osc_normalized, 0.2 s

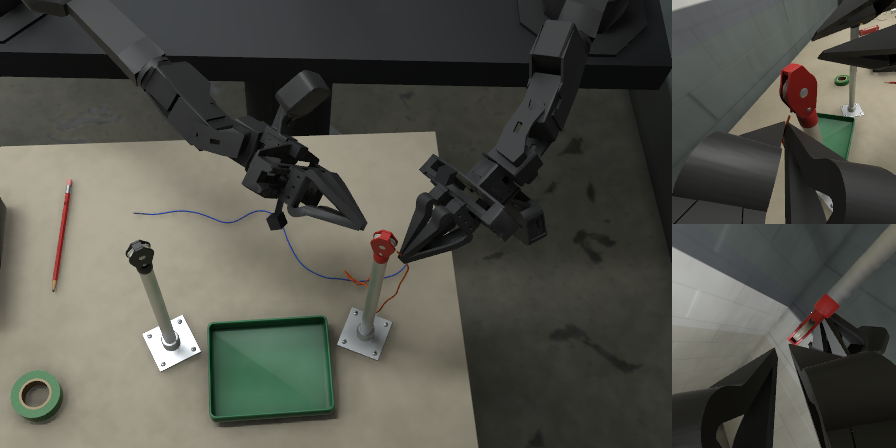R 591 83 312, 60 79 12, -41 43 -80, 12. L 612 146 268, 63 -68 -39, -75 -38 -55, 2. Camera 1031 22 1178, -45 4 -89, 1 100 4

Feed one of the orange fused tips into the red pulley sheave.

[0.000, 0.000, 0.000, 0.000, 0.000, 0.000, 0.64, 0.004, 0.012, 0.011, 0.206, -0.057, -0.014, 0.96]
